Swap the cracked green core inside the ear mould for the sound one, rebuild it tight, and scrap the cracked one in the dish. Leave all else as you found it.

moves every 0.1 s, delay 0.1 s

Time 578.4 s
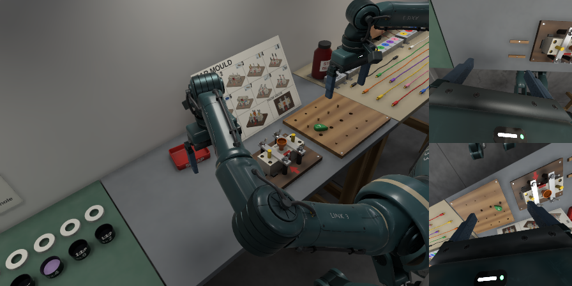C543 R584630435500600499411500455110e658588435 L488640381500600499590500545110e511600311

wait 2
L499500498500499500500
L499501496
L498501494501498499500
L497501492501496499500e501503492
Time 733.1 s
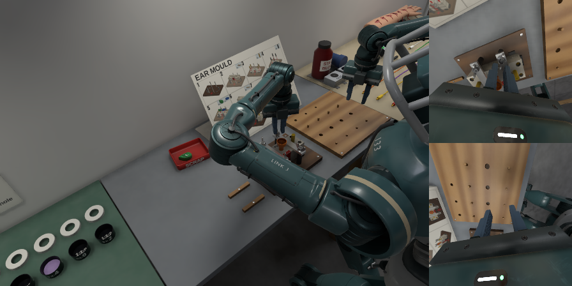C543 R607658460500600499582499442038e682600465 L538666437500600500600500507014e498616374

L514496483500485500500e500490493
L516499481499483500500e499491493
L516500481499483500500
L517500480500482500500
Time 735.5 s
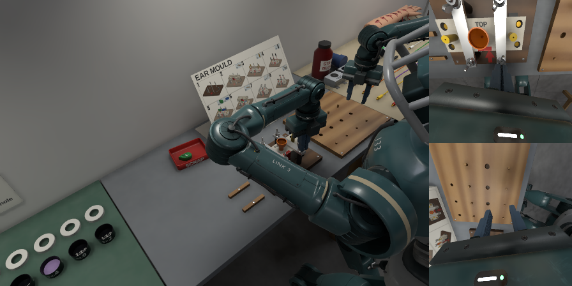C543 R607658460500600499582499442038e682600465 L554670419500600500595500530003e497612369

L497500499500521500500
L497500500500520500500
L497500500500520500500
L497500500501519500500
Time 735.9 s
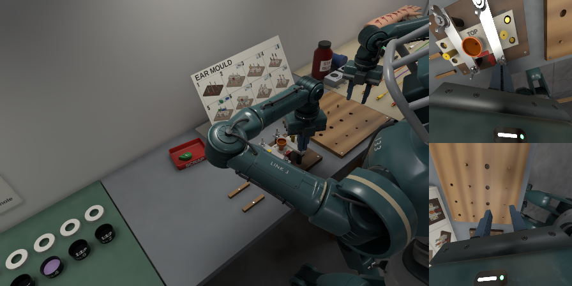C543 R607658460500600499582499442038e682600465 L553670418500600500600500502003e496614369

L497500500501513500500
L498500500
hold
L498500500500501500500
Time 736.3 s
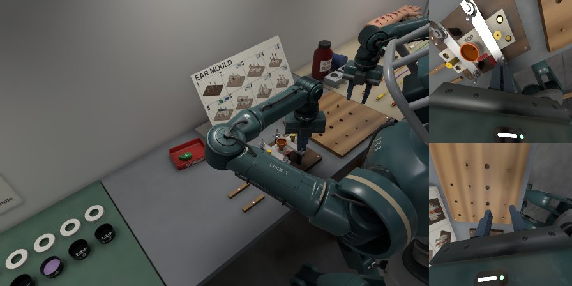C543 R607658460500600499582499442038e682600465 L553670418500600500600500490003e495615369

hold
hold
L498500500500500500511
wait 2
L501500500
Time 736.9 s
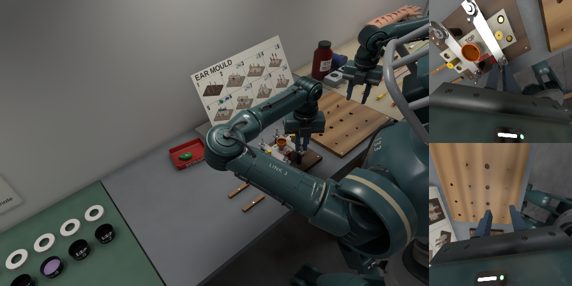C543 R607658460500600499582499442038e682600465 L552670418500600500600500491014e495615369

L501499500
L500491500e502492498
L498484503500500500504
L490487514500495500500
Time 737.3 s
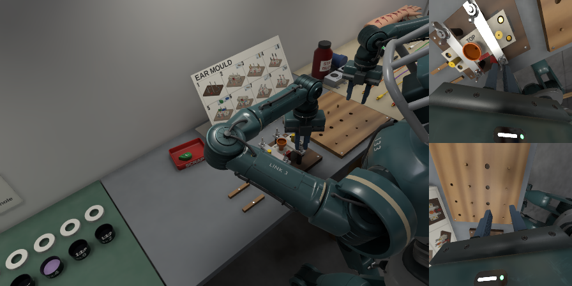C543 R607658460500600499582499442038e682600465 L552667419500600500600500490017e496613368

L482494527500489500500
L475499536500485500500
L473500538500484500500
L477504531500486500500
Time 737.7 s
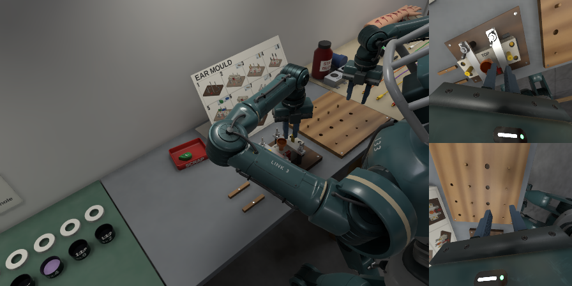C543 R607658460500600499582499442038e682600465 L543665432500600500600500510018e497614372

L483508522500490500500e504502507
L492511512
L498512504
L500509500
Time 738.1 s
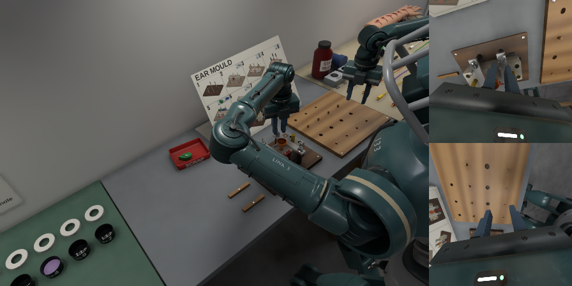C543 R607658460500600499582499442038e682601465 L538669438500600500598500518018e498616374

hold
L500500500
L500499500500499501482
hold
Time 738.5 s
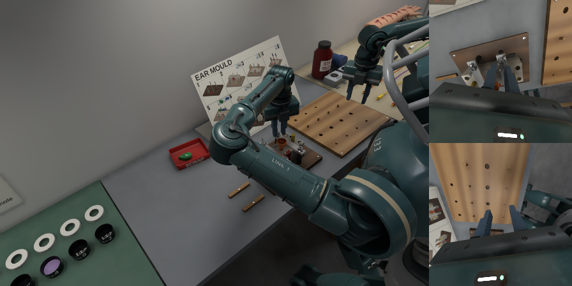C543 R607658460500600499582499442038e682601465 L538670438500600500598500519015e498616374

L500500500500500500500
hold
hold
hold
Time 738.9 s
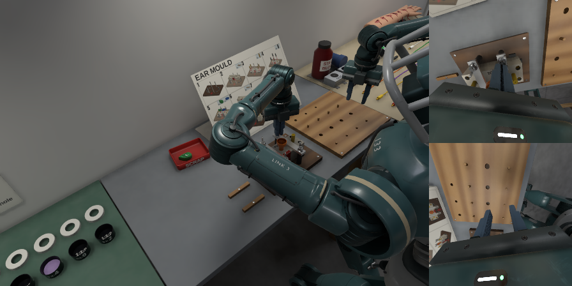C543 R607658460500600499582499442038e682601465 L538670438500600500598500518003e498616374

L500501500500501500500
L499501500500508500500
L499501500500515500500
L498501500500519500500
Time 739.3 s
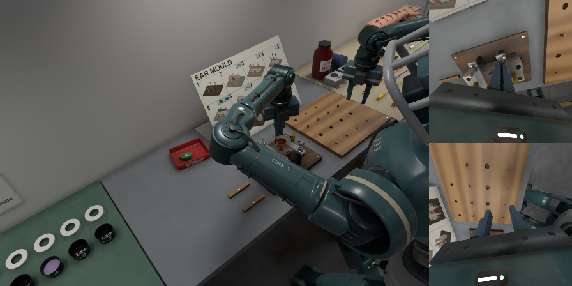C543 R607658460500600499582499442038e682601465 L538670438500600500600500508003e498617374

L497501500501519500500
L498501500501513500500
hold
hold
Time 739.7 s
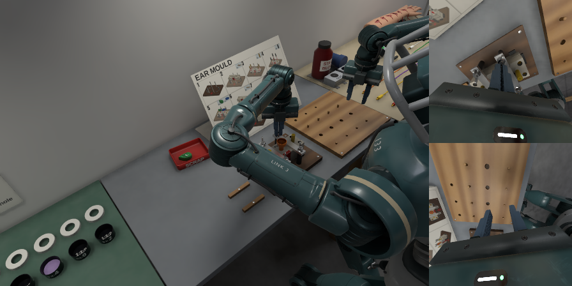C543 R607658460500600499582499442038e682601465 L538670438499600500600501490003e498618374

L498501500500501500511
hold
L499500500
hold
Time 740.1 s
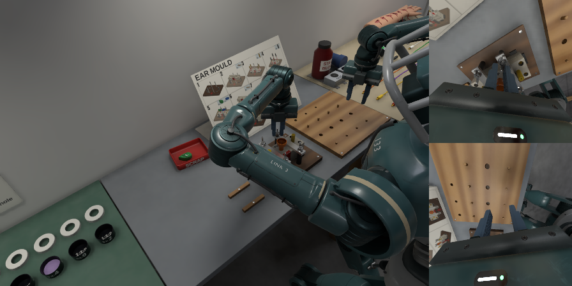C543 R607658460500600499582499442038e682601465 L537670438499600500599501489014e497618374

L501498500
L501490500
L501480498500499500540
L504478492500494500540
L507480485500489500540e499486490
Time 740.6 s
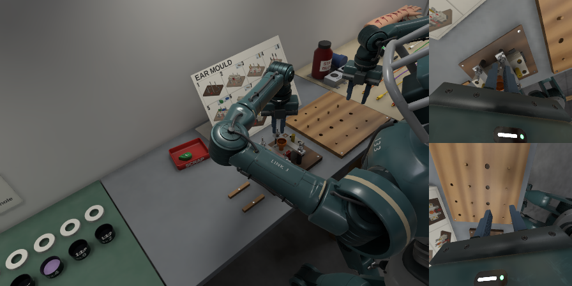C543 R607658460500600499582499442038e682601465 L538665437500600500600501491023e498615373

L509485479499485500540e498485487
L510487477499482500540
L511489476499481499500
L511489475500482499500
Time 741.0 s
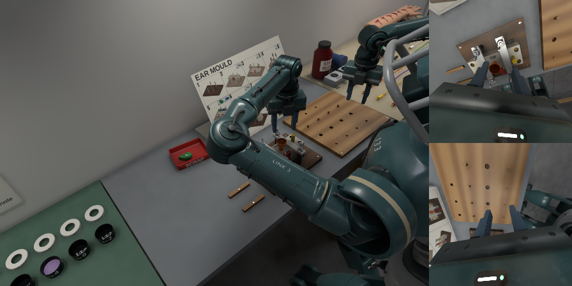C543 R607658460500600499582499442038e682601465 L542658429499600500599501514059e497609368

L511489475500482500500
L511488476499482500500
L511489476499482500500
L511490476499482500500
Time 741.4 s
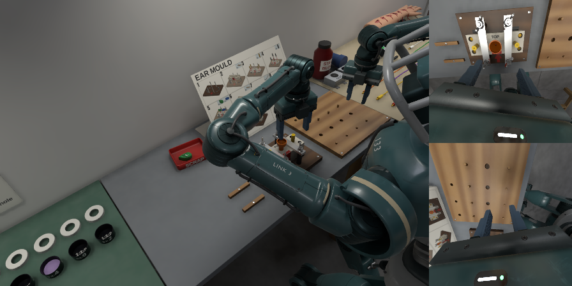C543 R607658460500600499582499442038e682601465 L547653418500600500592500540076e496605362

L510490478500484500500e502487486
L508492483500487500500e502488488
L505495490499492499500
L502498496499497499500
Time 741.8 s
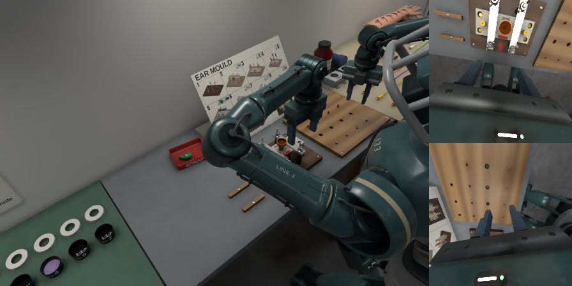C543 R607658460500600499582499442038e682601465 L551650410499600500581500559076e497600357

hold
hold
hold
hold
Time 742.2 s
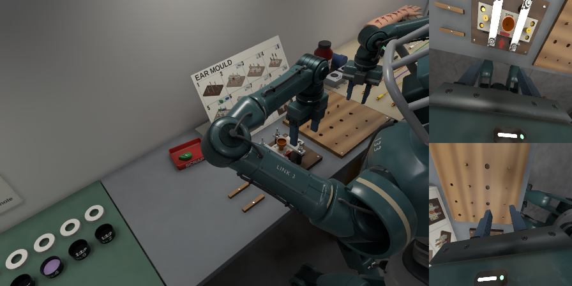C543 R607658460500600499582499442038e682601465 L551649409500600500580500560076e497600357

hold
hold
hold
hold
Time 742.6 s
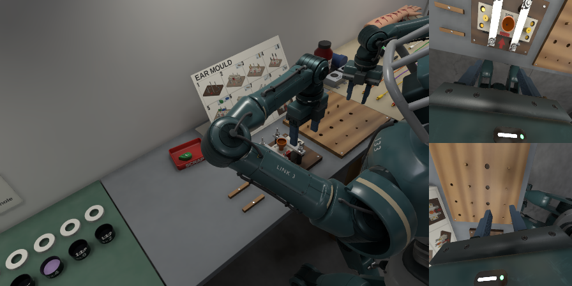C543 R607658460500600499582499442038e682601465 L551649409500600500580500560076e497600357

done
